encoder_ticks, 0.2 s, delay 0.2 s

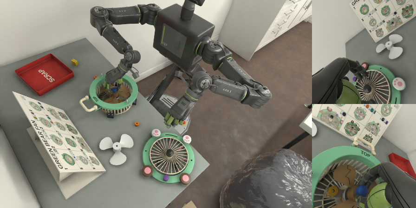R joints 97 23 -102 112 59 -94 113, 469 -62 98, -1 -1 -100, 92 -38 -1, 18, tips 17 31 124, 24 63 125, 6 65 125, -10 40 62, -21 39 56. L joints 82 77 -65 124 71 -80 47, 440 316 198, 0 0 -100, -100 0 0, 54, tips 15 -12 124, 24 -81 125, 6 -81 125, -10 -40 66, -21 -39 60. Torso joints 360. Base. Camera 921 536 962, -50 -35 -79, -68 72 12
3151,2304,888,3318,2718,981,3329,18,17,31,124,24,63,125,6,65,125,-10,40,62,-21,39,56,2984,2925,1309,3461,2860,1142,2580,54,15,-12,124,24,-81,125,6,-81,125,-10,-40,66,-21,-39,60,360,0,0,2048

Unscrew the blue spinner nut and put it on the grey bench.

3173,2482,857,3369,2737,1391,2744,3,17,55,115,22,51,121,6,55,121,-10,41,58,-21,39,54,2984,2925,1310,3459,2861,1143,2577,54,15,-12,124,24,-82,125,6,-81,125,-10,-40,66,-21,-39,60,359,0,0,2048
